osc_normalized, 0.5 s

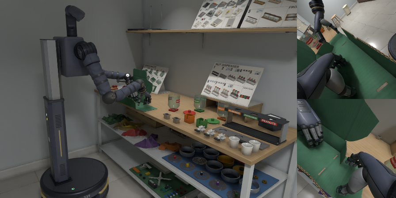R 539 -184 826, -4 23 -97, 97 23 1, 74, tips 15 2 125, 21 91 125, 4 92 125, -13 93 122, -27 93 108. L 560 36 797, 2 -1 -100, 12 99 0, 74, tips 14 -1 124, 21 -90 125, 4 -91 125, -12 -92 122, -27 -94 108. Base. Camera -497 -1687 1354, 57 78 -26, 81 -58 2

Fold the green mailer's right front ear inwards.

[-0.301, -0.010, -0.022, 0.051, 0.016, -0.405, -0.56, 0.000, 0.000, 0.000, 0.000, 0.000, 0.000, 0.000, 0.000, 0.000, 0.000, 0.000, 0.000, 0.000, 0.000, 0.000, 0.000, 0.000, 0.000, 0.000, 0.000, 0.000, -0.52, 0.000, 0.000, 0.000, 0.000, 0.000, 0.000, 0.000, 0.000, 0.000, 0.000, 0.000, 0.000, 0.000, 0.000, 0.000, 0.000, 0.000, 0.000]
